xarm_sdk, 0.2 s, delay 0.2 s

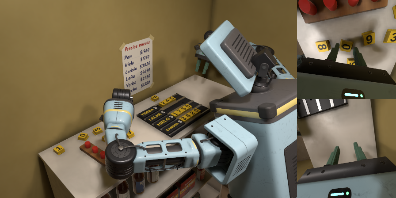R 614 -253 114, -5 34 -94, 99 13 0, 44. L 448 421 37, 1 12 -99, 99 -16 0, 44. Base. Camera -335 820 766, 70 -50 -52, -59 -81 -1
right.set_servo_cartesian([614.0, -253.1, 113.8, -179.8, -19.9, 97.2])
right.set_gripper_position(338)
left.set_servo_cartesian([447.6, 421.2, 36.6, -179.8, -6.7, 81.0])
left.set_gripper_position(338)
base.move(0.0, 0.0, 0.0)

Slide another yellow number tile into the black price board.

right.set_servo_cartesian([614.0, -253.0, 113.7, -179.9, -19.9, 97.2])
left.set_servo_cartesian([447.5, 421.3, 21.8, -179.8, -6.7, 80.6])
left.set_gripper_position(183)
base.move(0.0, 0.1, 0.0)
